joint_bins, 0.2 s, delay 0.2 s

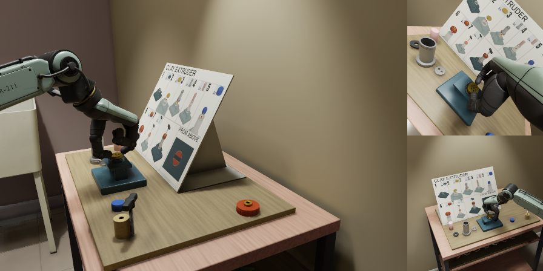R joints -49 5 97 -9 -66 15, 443 400 82, 0 0 -100, 82 58 0, 14, tips 22 33 129, 23 78 131, 8 54 76, -14 51 67. Torso joints 806. Camera 544 -419 376, 14 95 -29, 99 -15 -1

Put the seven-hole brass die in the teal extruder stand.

128 128 127 128 128 128 0 128 128 128 128 128 128 128 128 128 128 128 128 128
